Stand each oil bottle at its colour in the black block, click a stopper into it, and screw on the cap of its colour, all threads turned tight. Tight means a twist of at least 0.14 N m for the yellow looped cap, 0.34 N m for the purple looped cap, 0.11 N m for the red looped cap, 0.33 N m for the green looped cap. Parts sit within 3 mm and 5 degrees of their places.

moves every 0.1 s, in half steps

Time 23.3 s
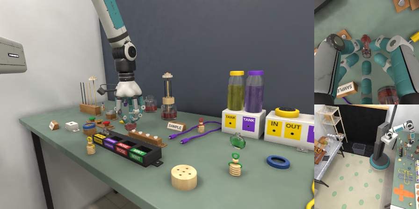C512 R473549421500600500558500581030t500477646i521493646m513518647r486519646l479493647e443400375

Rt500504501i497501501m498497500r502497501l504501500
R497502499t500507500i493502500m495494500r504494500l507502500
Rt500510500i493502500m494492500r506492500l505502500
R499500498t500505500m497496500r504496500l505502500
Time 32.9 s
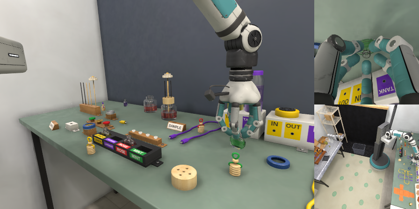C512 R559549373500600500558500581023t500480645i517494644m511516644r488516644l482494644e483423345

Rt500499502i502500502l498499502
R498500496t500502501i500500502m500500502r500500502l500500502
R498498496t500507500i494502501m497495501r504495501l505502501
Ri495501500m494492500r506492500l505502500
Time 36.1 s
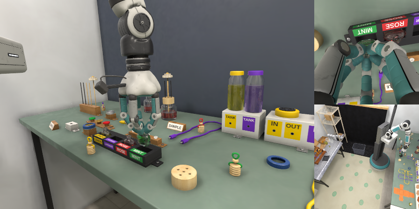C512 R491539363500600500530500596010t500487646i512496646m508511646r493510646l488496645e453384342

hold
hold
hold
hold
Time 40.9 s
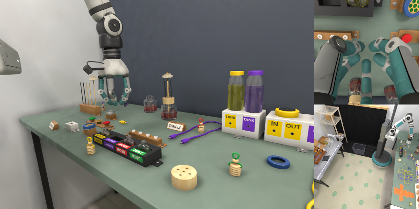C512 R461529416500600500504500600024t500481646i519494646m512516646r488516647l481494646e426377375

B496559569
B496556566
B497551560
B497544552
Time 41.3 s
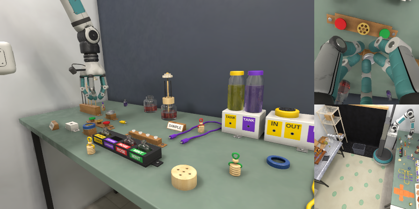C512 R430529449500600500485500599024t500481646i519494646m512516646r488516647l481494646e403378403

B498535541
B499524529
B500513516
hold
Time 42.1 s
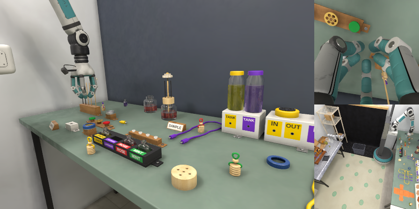C512 R417529460500600500478500597024t500481646i519494646m512516646r488516647l481494646e390378414

hold
hold
hold
R500476496t500495500i504498500m502503500r498503499l496499500
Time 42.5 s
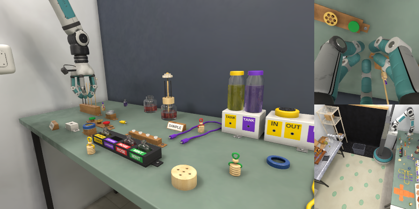C512 R417529460500600500478500597024t500480646i519494646m512516646r488516647l481494646e390378415

R500448496t500492500i508497500m504506500r496506499l493498500
R500426496t500490500i510497500m506508500r494509500l490497500
R501416497t500489501i511497501m507509501r493510501l489496501
R502410499t500489501i511496501m507510501r493510501l488496501
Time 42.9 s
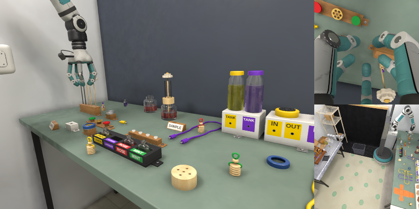C512 R417512460500600500478500597047t500468647i530491647m518525646r482525647l471490647e383371404

R508410503l492497500
R525416519500496500500t500496500m503504500
R545430538500494500500
R565466559498492501500l499500500
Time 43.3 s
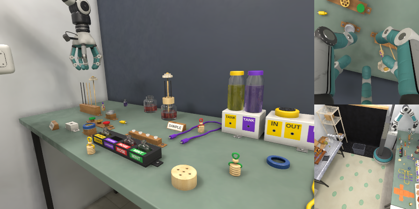C512 R421496465500600500475500597060t500462647i535488647m522530647r478530647l465488647e379368396

R579504575498490501500
R579532584500488500500
R572542587502488499500
R561548588502488499500
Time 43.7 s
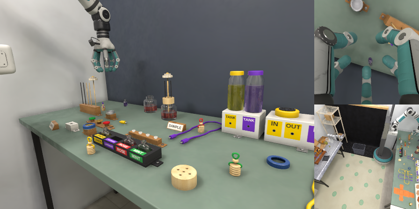C512 R440501485500600499467501594060t500462647i536488647m522531647r478530647l464488647e391377413

R552556592502488499500
R540562596502490499500
R532568596502490499500
R523570596504490498500
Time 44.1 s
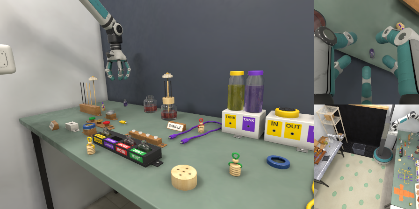C512 R448515507499600499459501591060t500462647i536488647m522531647r478531647l464488647e402394430

R518572596504490498500
R513572594502490499500
R510570589502490499500
R507556568
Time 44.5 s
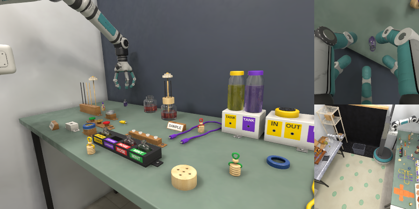C512 R452530527500600498453501588060t500462647i536488647m522531647r478531647l464488647e407416445

R501538544504496498500
R500518518
R499504503
hold
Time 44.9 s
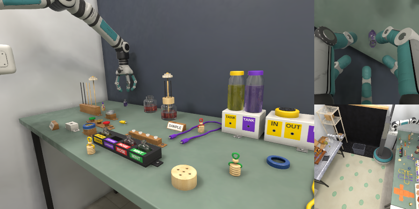C512 R452533531500600500452500588060t500462647i536488647m522531647r478531647l464488647e407424449

hold
R490516507t500502500i497501500m499498500r502498500l502501500
R480530519t500506500i494502500m497495500r504495500l505502500
R481546516t500509500i491503500m495493500r505493500l508503500
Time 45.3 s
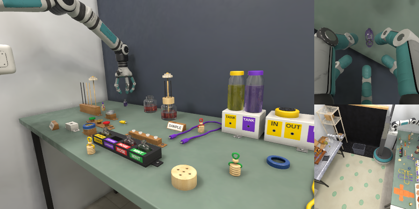C512 R449537535500600500452500588053t500466647i532489647m521528647r480528647l467490647e406427451

R488554508t500511500i490504500m493491500r506491500l510503500
R495548498t500506500i494502500m496496500r504495500l507502500
R497534495t500506500i494502500m496495500r504495500l505502500
R499526494t500502499i497501499m498498499r502497499l502501499
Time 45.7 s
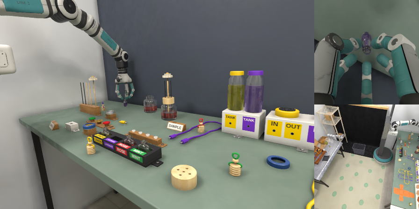C512 R449546535500600500452500588035t500475647i524492647m515521647r485521647l475492647e407435453

R500524496t500506498i492503497m495493497r505493497l507502497
R500514496t500501500i499501500m499498500r501498500l503500500
Rt500503499i495502498m497496498r503496498l504501498
Rt500499501i502499501m501501501r499502501l499500501
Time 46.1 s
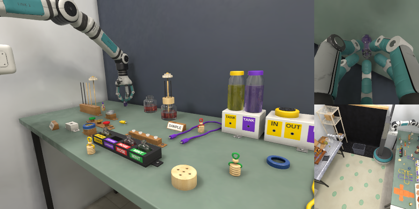C512 R449549536500600500452500588026t500479646i519494646m512517645r488516646l480493645e407437453

Rl499500501
hold
hold
hold
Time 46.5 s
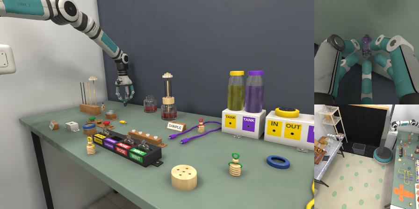C512 R449549536500600500452500588030t500477647i521493647m513518646r487519646l478493647e407437453

R498500492
hold
R499498494
hold
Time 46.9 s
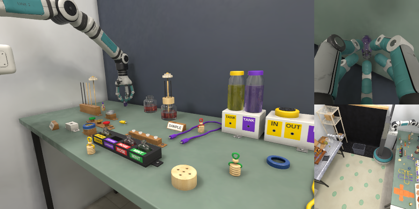C512 R449549535500600500452500588030t500477647i522493647m513518646r487519646l478493647e407437453

hold
R498498496t500504500i497501500m498498500r502497500l503501500
Rt500507500i493502500m496495500r504494500l507502500
R498500496t500508500i490503500m495492500r506492500l509503500
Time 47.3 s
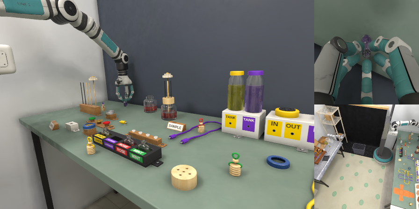C512 R448549535500600500452500588022t500482647i518494647m511516647r489515647l482494647e407437453

Ri495502500m497496500r503496500l505502500
Rt500505500i495502500m497496500r503495500l506502500
Rt500502499i496501498m498498499r502497498l503501498
Rt500505497i492503496m496494496r505493496l508502496
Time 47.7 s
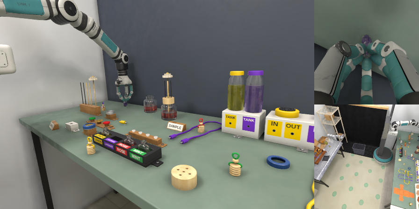C512 R448549535500600500452500588013t500486647i513496647m509512647r492511647l487496647e407437453

Rt500508495i488504493m493490493r507490493l511504493
R500496496i488504493r507490493
R499476494
R499452489500502500500
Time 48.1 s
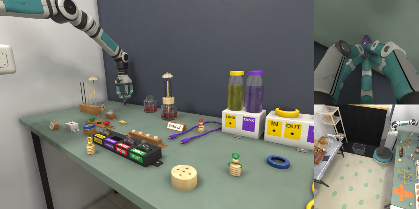C512 R448546535500600500452500588010t500487646i512496646m508511646r493510646l488496646e407435453

R502432472500510500500i489503493
R507426450501518502500
R511438423501530502500
R512458403500540500500
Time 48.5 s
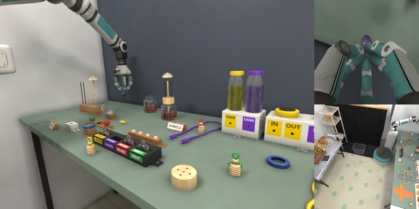C512 R450533526500600500464500593010t500487646i512496646m508511646r493510646l488496646e406417446

R514480388498544501500
R513492382498546501500
R516500378498548501500
R516500378500550500500
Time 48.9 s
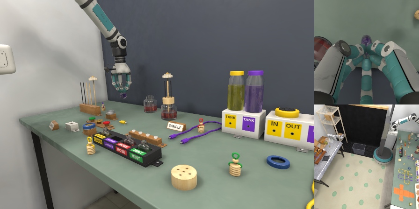C512 R453530498500600500503500600010t500487646i512496646m508511646r493510646l488496646e408402434

R516500378500550500500
R514500379498548501500
R514500379498548501500
R516502378498548501500
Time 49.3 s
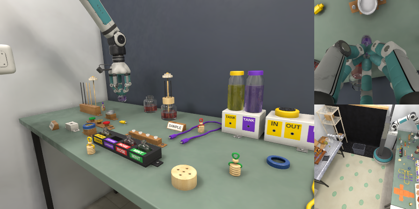C512 R456530476500600500535500594010t500487646i512496646m508511646r493510646l488496646e409392422

R516502378500548500500
R514500379500550500500
R514500379498550501500
R516502378498548501500
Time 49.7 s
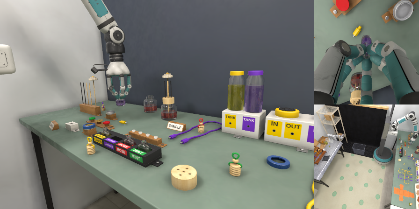C512 R460530447500600500570500571010t500487646i512496646m508511646r493510646l488496646e411386410

R517502380500548500500
R516500378500548500500
R516500378498548501500
R514502379498548501500
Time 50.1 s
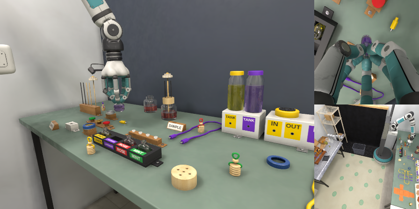C512 R463530421500600501591500541010t500487646i512496646m508511646r493510646l488496646e413382398

R515502381497548499500
R515502381497548499500
R516504383498548501500
R517508389500544500500
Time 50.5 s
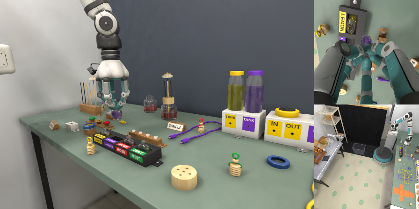C512 R466530396500600501600500506010t500487646i512496646m508511646r493510646l488496646e415381386

R514518402500540500500
R510528417498534501500
R508538443498522501500
R506540471499510498500
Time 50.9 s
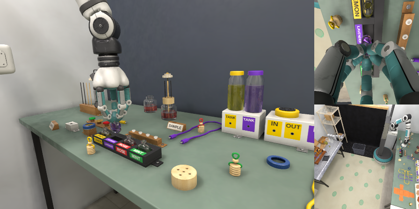C512 R468537381500600501599501485010t500487646i512496646m508511646r493510646l488496646e421385377

R501526488499504498500
hold
hold
hold
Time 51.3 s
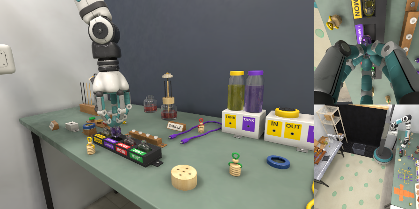C512 R468538380500600500599500484010t500487646i512496646m508511646r493510646l488496646e423386377

hold
hold
R501504497i489502494l509505494
hold
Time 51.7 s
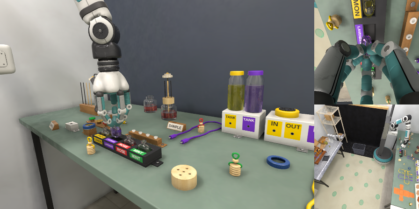C512 R468539380500600500599500484010t500487646i512496646m508511646r493510646l488496646e423386377

hold
R501502497
hold
hold
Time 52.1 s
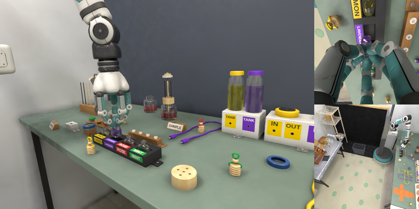C512 R468539380500600500599500484010t500487646i512496646m508511646r493510646l488496646e423386377

R500504509
R497508517500498500500
R498518514
R498526505
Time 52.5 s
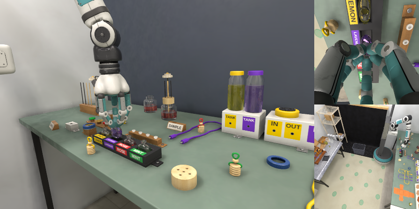C512 R468540383500600500599500485010t500487646i512496646m508511646r493510646l488496646e424387378

R499530498
R500526496
R501524497
R501520497
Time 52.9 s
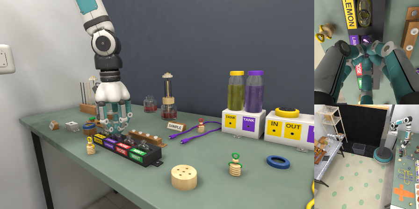C512 R468546384500600500599500485010t500487646i512496646m508511646r493510646l488496646e428391379

R501514497
Rm493492494l509503495
hold
hold
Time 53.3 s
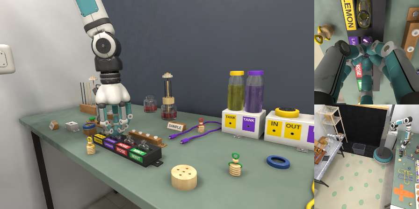C512 R468547384500600500599500485010t500487646i512496646m508511646r493510646l488496646e429392379

Rt500504498i495502497m497496497r503495497l505502497
Rt500501500i500501500m501500500r501500500l500501500
Rt500499500i501500500r500501500l499500500
Rm500501500r500501500
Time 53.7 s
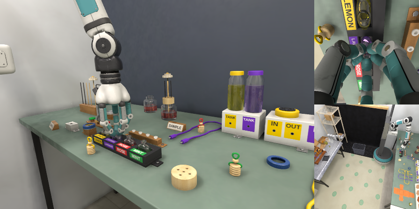C512 R468547383500600500599500485013t500486647i513496647m509512646r492512647l486496646e429392379

Rt500499500i501499500m500501500r499500500l499500500
Rt500499500r499501500l499500500
Rt500495500i504498500m503504500r497504500l495499500
Rt500495499r497503499
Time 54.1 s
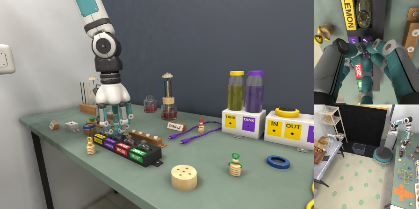C512 R468547383500600500599500485018t500483646i515494646m510514646r490514646l484495646e429392379

Rt500497500m502502500r498503500l497499500
Rt500499500i502500500
Ri502500500l499499500
Rt500499500m500501500r499501500
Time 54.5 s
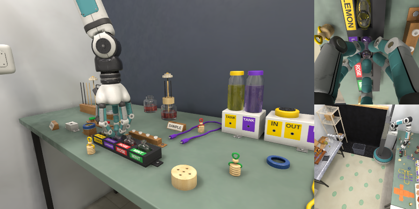C512 R468547383500600500599500485023t500481646i518494646m512515646r489516646l482494646e429392379

hold
hold
hold
R500486496
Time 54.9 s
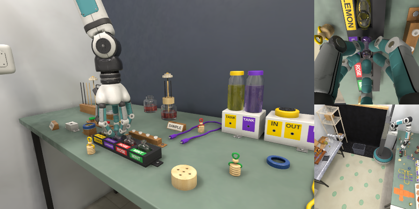C512 R468547383500600500599500485024t500480646i519494646m511516646r488516646l481494646e429392379

R500472496
R501468497
R501474497
R501486497
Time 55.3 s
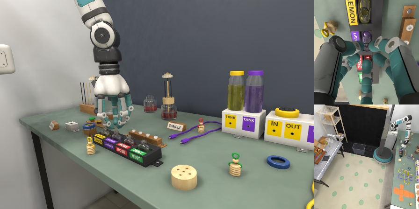C512 R468540383500600500599500485024t500480646i519494646m511516646r488516646l481494646e424388379

hold
hold
hold
Rt500496502i505498502m502503502r498503502l495499502
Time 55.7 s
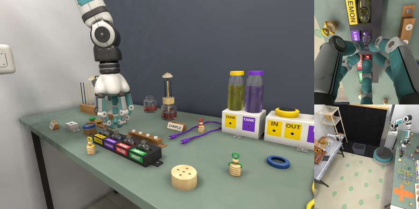C512 R468540383500600500599500485024t500480646i519494646m512516646r488516646l481494646e424387379

Rt500480506i525492507m512516506r488516506l473491507
Rt500458506i561480502m527536506r473536506l446483505
Rt500445500i577475488m535547500r465548500l419474485
Rt500452495i562480482m530541495r470541495
